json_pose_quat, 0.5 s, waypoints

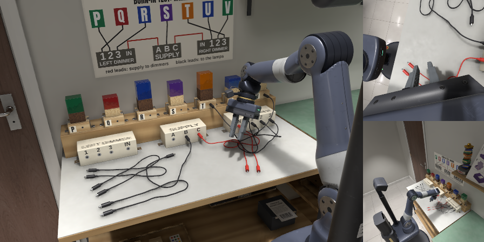R 479 78 111, -20 37 -91, 88 48 0, 24. Base. Camera -345 546 621, 86 -28 -43, -33 -94 -5
{"arm": {"position": [0.479, 0.078, 0.111], "rotation": [0.187, -0.500, -0.838, -0.112], "gripper": 0.024}, "base": [0.000, 0.000, 0.000]}

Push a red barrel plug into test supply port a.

{"arm": {"position": [0.432, 0.056, 0.101], "rotation": [0.210, -0.222, -0.951, -0.049]}}
